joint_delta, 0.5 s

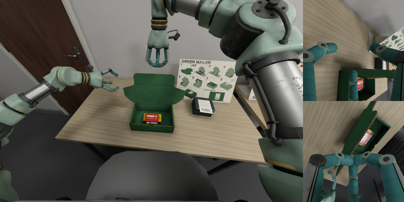R joints 117 4 -100 55 -106 123 11, 569 -20 1145, 0 0 -100, -100 6 0, 0, tips 0 -8 133, 6 3 135, -6 3 134. L joints 67 59 -61 99 -105 51 -23, 628 239 1011, 61 -59 -54, 40 -36 84, 70, tips 0 43 145, 37 -21 146, -37 -22 145. Torso joints 339. Base. Head 1 45. Camera 108 3 1375, 70 1 -71, 1 -100 0

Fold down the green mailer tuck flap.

R455548531638476425629500t500503498i494497496m506497496 L499500500501499499501501t500500500i500500500m500500500 B500500500 E500500
